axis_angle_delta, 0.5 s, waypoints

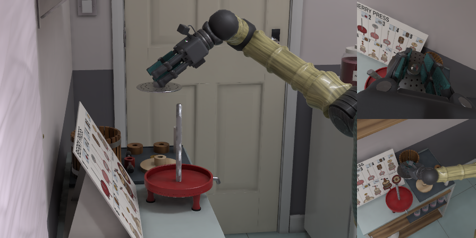R 680 -341 336, 82 -11 -57, -13 -99 1, 33. Camera 1325 1150 685, -41 -87 -28, -90 43 1

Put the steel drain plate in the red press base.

position: -1.1 10.8 -1.2; rotation: 0.14 0.03 0.99 0.6; gripper: 2.3
